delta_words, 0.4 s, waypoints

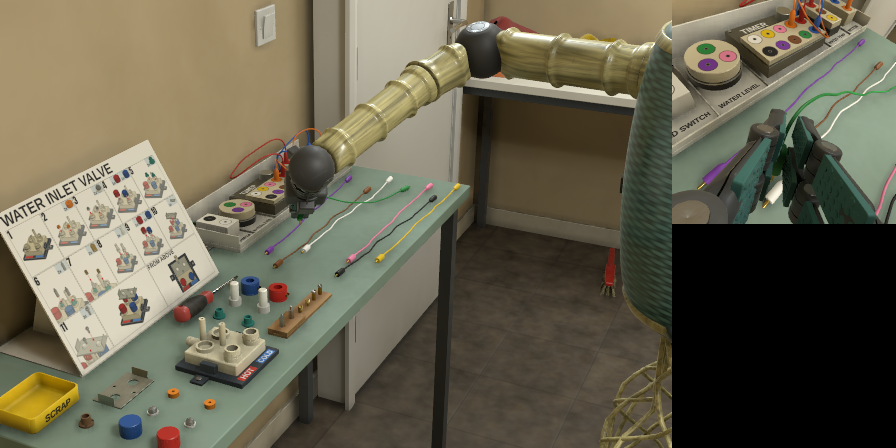R -77 806 1892, -13 64 76, 99 6 12, 10. Base. Camera 906, 0 41 91, 100 0 0

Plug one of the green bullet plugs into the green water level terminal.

R left 61 up 8 away 43 tipaway 18 ccw 20 tipleft 5 close 10 B500500500
